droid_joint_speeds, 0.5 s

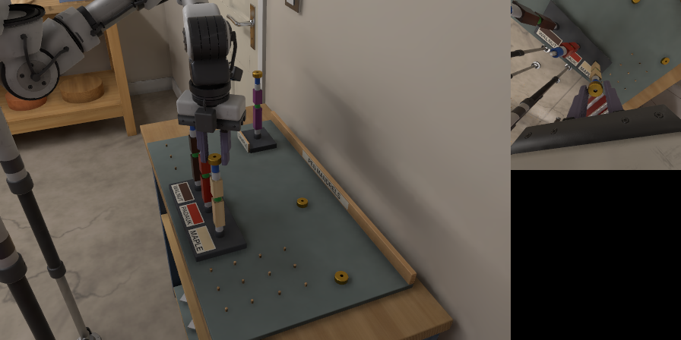R joints -23 112 85 120 69 83 -154, 551 -264 230, 0 0 -100, 84 -54 0, 29. Torso joints 664. Base. Camera 390 -927 685, 28 76 -58, 94 -34 0

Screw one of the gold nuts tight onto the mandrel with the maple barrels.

[0.00, -0.05, -0.03, 0.00, 0.03, 0.05, 0.38, 1.00, 0.000, 0.000, 0.000, 0.000]
